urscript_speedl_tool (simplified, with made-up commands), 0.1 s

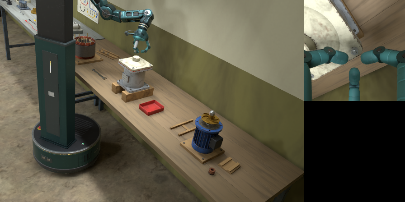R 13 731 1835, -1 100 0, 43 0 90, 24, tips 0 -20 136, 18 10 136, -17 10 136. Base. Camera 986, 7 51 86, 99 -13 0

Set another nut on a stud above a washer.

speedl(in_tool([0.005, 0.061, -0.038, 0.02, -0.09, -0.19]), a=5)
rq_move(211)
set_thumb([0.000, -0.019, 0.000])
set_index([0.010, 0.007, 0.001])
set_middle([-0.010, 0.007, 0.001])
set_base([0.000, 0.000, 0.00])
